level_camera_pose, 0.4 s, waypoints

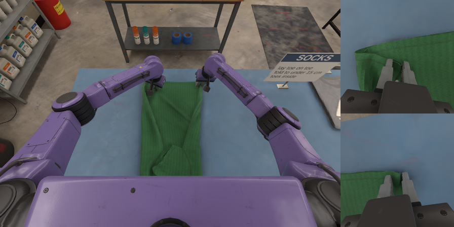R 168 677 536, -12 96 25, 99 11 6, 22. L -79 676 512, -3 97 24, 92 12 -37, 21. Base. Head 0 63. Camera 1536, 0 89 45, 100 0 0
R542669384488596525599511506022 L480669378497597524592512463021 B500500500 E500500

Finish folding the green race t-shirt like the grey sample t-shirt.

R541669384488596524599511506014 L479669378496597524592513463015
